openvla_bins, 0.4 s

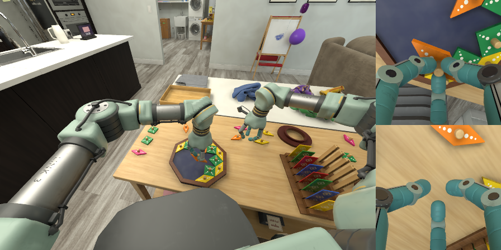R 303 57 664, -2 72 70, 99 -6 10, 21, tips 0 -19 147, 15 10 147, -16 9 146. L 47 129 569, 0 73 68, 76 -45 48, 8, tips 0 12 146, 10 -6 147, -11 -6 147. Base. Head -12 43. Camera 584, 0 -73 -68

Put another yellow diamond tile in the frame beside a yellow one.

191 104 157 129 158 152 37 128 128 128 128 128 128 128 128 128 151 123 137 128 128 128 0 128 128 128 129 129 128 128 128 128 128 128 128 128 128
